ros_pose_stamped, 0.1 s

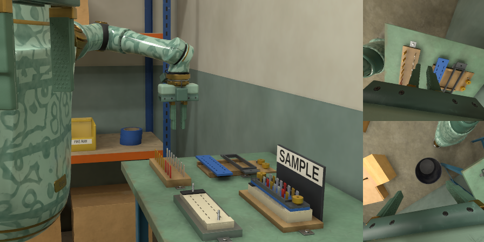R 340 -482 337, 0 0 -100, 0 100 0, 110. L 332 450 122, 0 0 -100, 91 41 0, 17. Base. Camera 528 -878 384, -14 97 -18, 99 14 1
right_pose: {position: {x: 0.3403, y: -0.4822, z: 0.3371}, orientation: {x: 0.000, y: -1.000, z: 0.000, w: 0.000}}
right_gripper: {position: 0.1100}
left_pose: {position: {x: 0.3315, y: 0.4497, z: 0.1220}, orientation: {x: 0.545, y: 0.838, z: 0.000, w: 0.001}}
left_gripper: {position: 0.0169}
base: {forward: 0.0000, left: 0.0000, turn_left: 0.000}

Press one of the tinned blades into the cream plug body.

right_pose: {position: {x: 0.3407, y: -0.4823, z: 0.3369}, orientation: {x: 0.000, y: -1.000, z: 0.000, w: 0.000}}
left_pose: {position: {x: 0.3054, y: 0.4441, z: 0.0821}, orientation: {x: 0.545, y: 0.838, z: -0.001, w: 0.002}}
left_gripper: {position: 0.0098}
